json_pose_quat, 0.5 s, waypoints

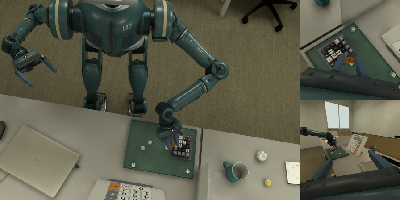R 284 -285 1016, 68 73 -7, 72 -65 25, 110. L 515 284 826, 45 29 -85, 53 -85 -1, 33. Base. Camera 889 55 2117, -42 9 -90, 2 100 9
{"right": {"position": [0.284, -0.285, 1.016], "rotation": [0.188, -0.629, -0.373, -0.656], "gripper": 0.110}, "left": {"position": [0.515, 0.284, 0.826], "rotation": [0.079, -0.924, -0.264, -0.267], "gripper": 0.033}, "base": [0.000, 0.000, 0.000]}

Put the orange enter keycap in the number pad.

{"right": {"position": [0.284, -0.284, 1.017], "rotation": [0.188, -0.629, -0.374, -0.656]}, "left": {"position": [0.494, 0.300, 0.826], "rotation": [0.128, -0.854, -0.439, -0.247], "gripper": 0.028}}
